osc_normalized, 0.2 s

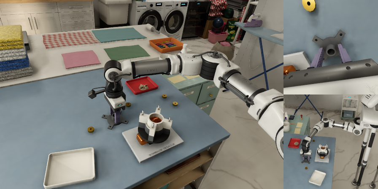R 744 283 23, -1 -1 -100, 100 5 -1, 43. Base. Camera 189 476 582, 70 -40 -60, -45 -89 7

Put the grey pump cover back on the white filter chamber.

[0.000, 0.000, 0.000, 0.000, 0.000, 0.000, 0.94, 0.000, 0.000, 0.000]
